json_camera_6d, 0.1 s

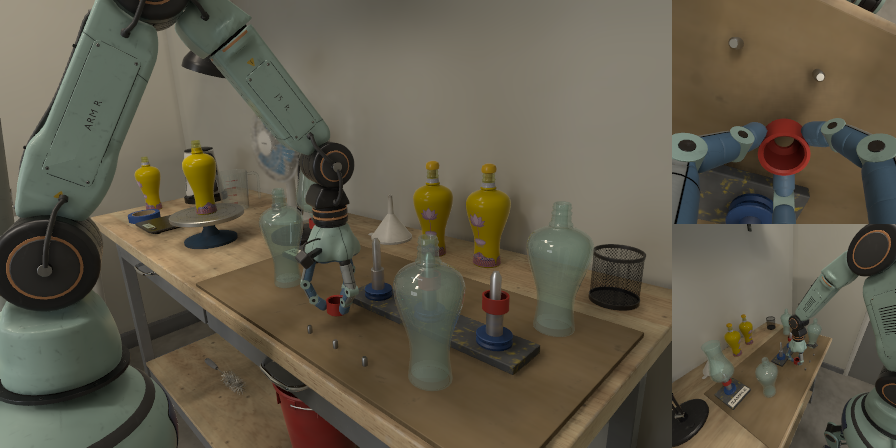R 1 140 811, 7 96 29, -51 -21 83, 32, tips 0 -23 146, 21 12 145, -21 12 145. Base. Camera 419, -7 -95 -29
{"arm": {"position": [0.001, 0.140, 0.811], "rotation": [-0.858, 0.203, -0.472, -0.510, -0.215, 0.833], "gripper": 0.032, "thumb": [0.000, -0.023, 0.146], "index": [0.021, 0.012, 0.145], "middle": [-0.021, 0.012, 0.145]}, "base": [0.000, 0.000, 0.000]}

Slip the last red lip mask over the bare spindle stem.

{"arm": {"position": [0.008, 0.099, 0.812], "rotation": [-0.844, 0.209, -0.494, -0.532, -0.209, 0.821], "gripper": 0.017, "thumb": [0.000, -0.007, 0.138], "index": [-0.001, -0.001, 0.134], "middle": [0.000, 0.000, 0.134]}, "base": [0.000, 0.000, 0.000]}
